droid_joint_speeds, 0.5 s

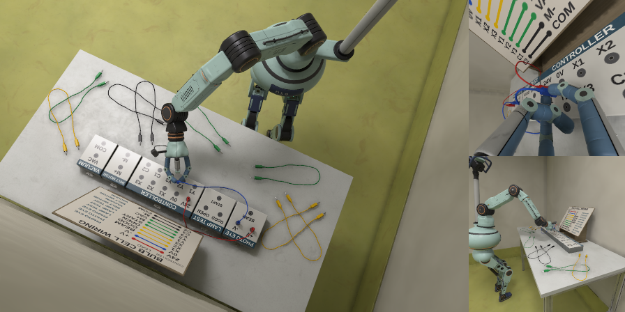R joints 52 52 88 99 57 41, 538 -406 109, 88 16 -46, -45 -8 -89, 18, tips 0 28 100, 12 4 144, -9 3 142. Torso joints 269. Base. Camera 881 -324 1531, -31 8 -95, -9 99 11

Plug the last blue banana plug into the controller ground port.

[-0.06, 0.23, -0.21, 0.26, 0.19, -0.01, 0.98, 0.000, 0.000, 0.000, 0.000, 0.000, 0.000, 0.000, 0.000, 0.000, 0.000, 0.000, 0.000, 0.000]
